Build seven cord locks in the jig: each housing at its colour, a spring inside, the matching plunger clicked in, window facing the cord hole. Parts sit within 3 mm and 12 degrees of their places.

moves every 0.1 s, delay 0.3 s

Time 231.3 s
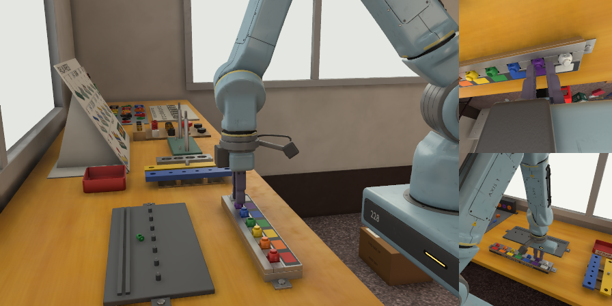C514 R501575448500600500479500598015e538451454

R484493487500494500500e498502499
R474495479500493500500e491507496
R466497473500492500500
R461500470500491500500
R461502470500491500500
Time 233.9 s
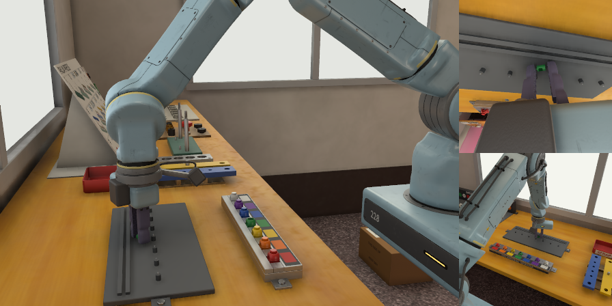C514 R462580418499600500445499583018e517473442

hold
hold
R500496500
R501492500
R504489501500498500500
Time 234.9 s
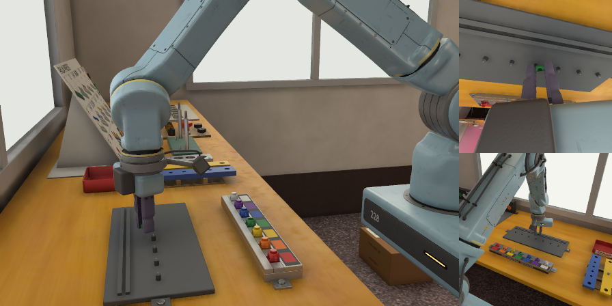C514 R465575419499600500442499582013e519470443

R518510503500495499500
R510511502500496500500
R504509500500497500500
R500507500
R499505500
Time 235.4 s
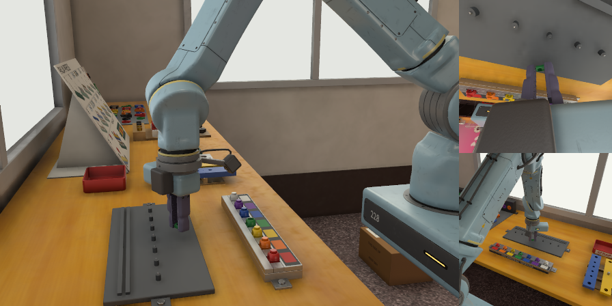C514 R478577421499600500434499575013e524464444

R500503500
hold
hold
hold
R500500500500500500510
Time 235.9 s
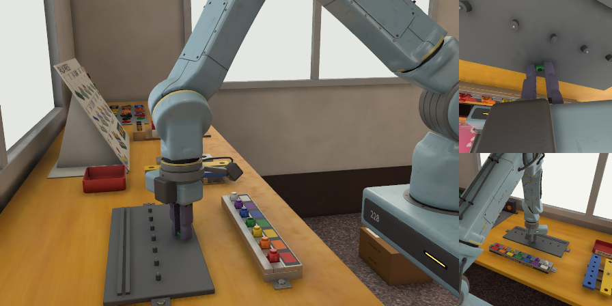C514 R478580421500600500433500574013e523465444

R500500500500500500506
hold
hold
R500497500
R500492499
R500490499498506498496
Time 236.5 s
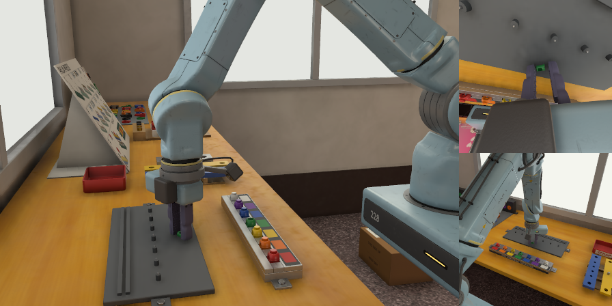C514 R478580421500600500433500574020e523465444

R500493500494517493500
R499497501491528488500
R498498501489534483500
R497497500490536480500
R497497501491537477500
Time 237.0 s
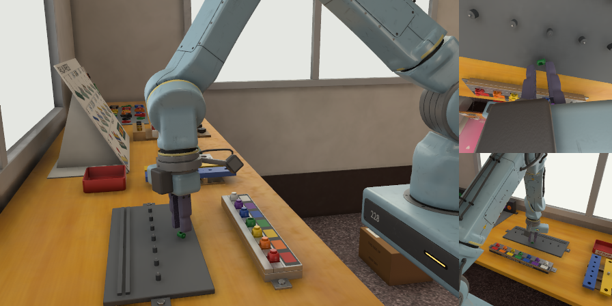C514 R478576421508599491452511587016e523465449

R497497500494536475500
R496497501496534473500
R496498500498533471500e484525512
R497499501499531469500
R497500500500528470500
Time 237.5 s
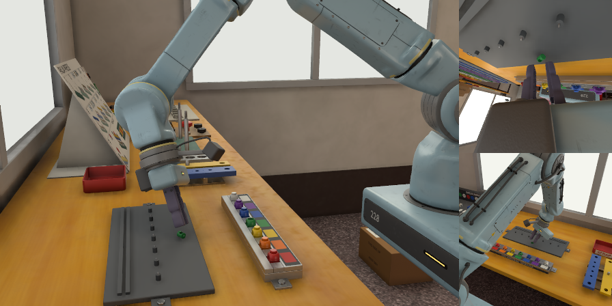C514 R477574421534587463526529592016e516475458

R498501500502522473500
R499501500502515480500
hold
R501499500500501498500
R501500500
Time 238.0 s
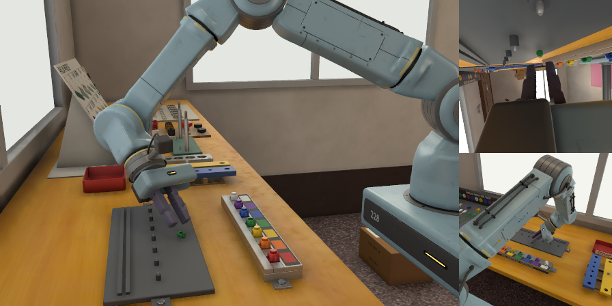C514 R475574421550565444574502568016e509487461

hold
hold
R501501501500501500500
R501503502500503500500
R501504502
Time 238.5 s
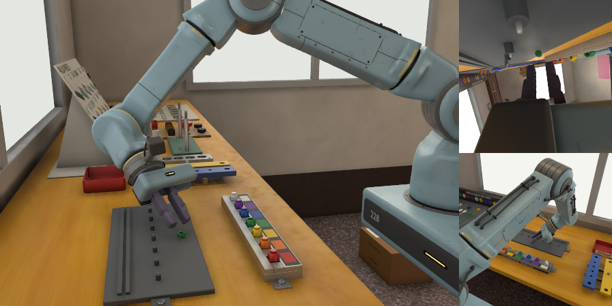C514 R475574421551564443574500567016e509487461

R500506501
R500509500
R500510500
R500506500
R500502500
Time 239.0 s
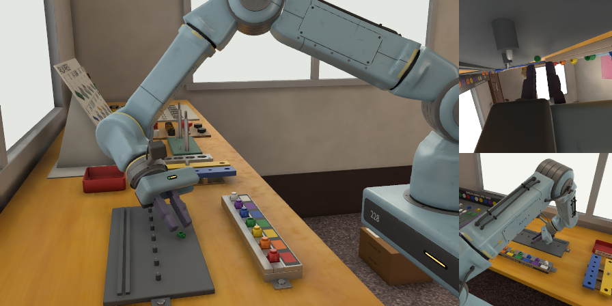C514 R476576422550564442576500565016e509488462

hold
R500500500500500500485
hold
hold
hold
hold
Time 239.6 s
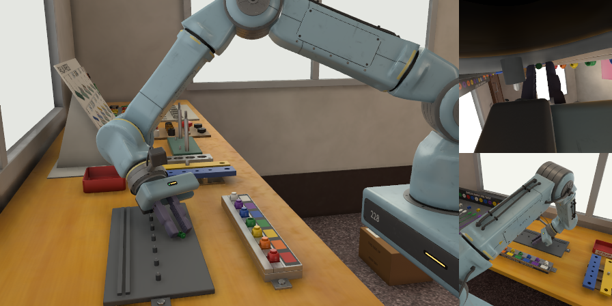C514 R476579422550564442576500565013e508490462

hold
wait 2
R500496500
R501493500501501499500
R504492501509506495500
R507492502518513490500
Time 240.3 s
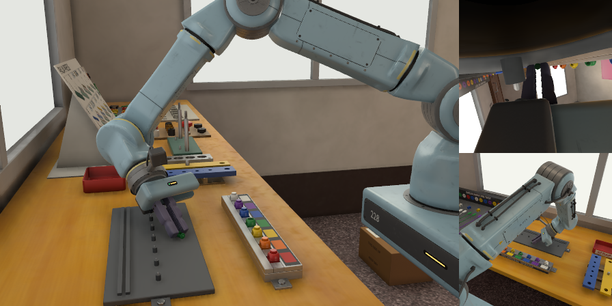C514 R476579422550564442576500565008e508490462

R513492503526518487500
R517493504529521486500
R519493504531524487500
R520494505531525488500
R521495505531526489500
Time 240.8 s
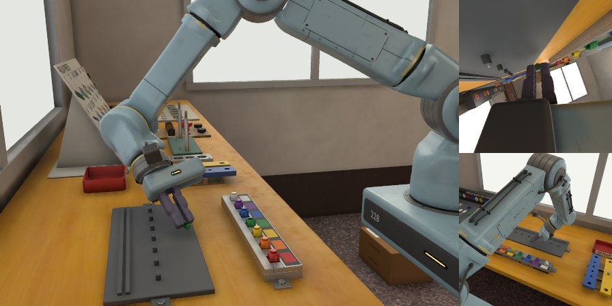C514 R480574423549572451586471543008e513479451

R521496506531528490500
R520496505530528492500
R520496505530528494500
R521496505531529496500
R521497505531530497500
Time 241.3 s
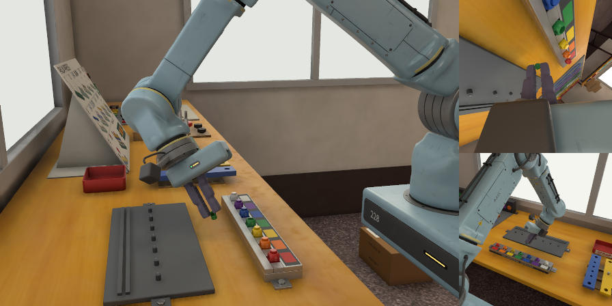C514 R490572425547583471583447481008e521470435

R520499505530530499500
R517500505529530501500
R512501503525526502500
R508503502521522502500e511508472
R504505501512512502500e505506485
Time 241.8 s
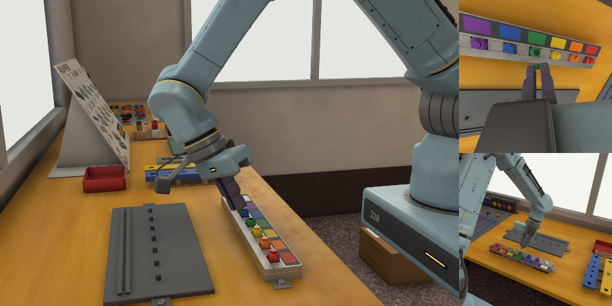C514 R501570428544590495549471418008e532465414

R501505501
hold
R500501500500500500500
R500500500
hold
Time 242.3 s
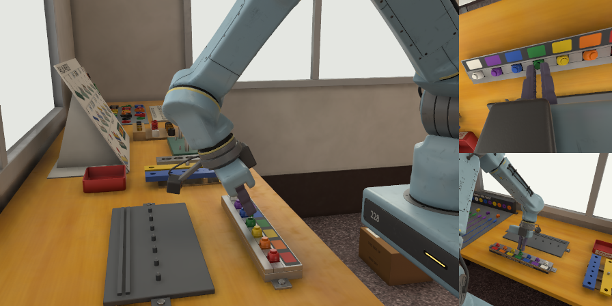C514 R505572429542590508521500402008e537468402

hold
R500501500
R500503500500499501500
R500504500
R500503500
R500502500501500495500
R500502500503500489500
